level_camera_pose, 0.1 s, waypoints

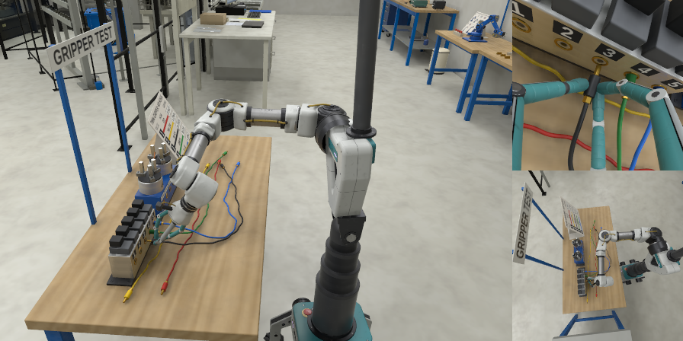R -320 858 1041, -58 80 16, 20 -6 98, 5, tips 0 -19 197, 4 2 200, -2 3 199. Base. Camera 917, 1 49 87, 100 -1 0
R420714510442580516520494598005t500500500i500500500m500500500 B500500500

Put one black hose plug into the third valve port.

R417714511442580517521494598049t500527490i460477474m538477475 B500501500
